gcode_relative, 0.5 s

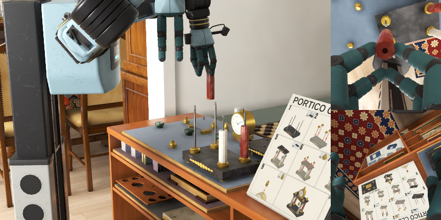R 268 -231 424, 0 0 -100, 0 100 0, 112, tips 19 -66 131, 19 66 131, -19 66 131, -19 -66 131. L 367 193 297, 10 2 -99, 25 -97 0, 16, tips 18 15 130, 19 -17 131, -19 -6 127, -19 5 127. Base. Camera 276 -1463 603, -2 97 -25, 100 1 -2

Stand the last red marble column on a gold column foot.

T2 G91 G1 X12.5 Y2.9 Z-3.8 A0.0 B0.0 C0.0 S0.2
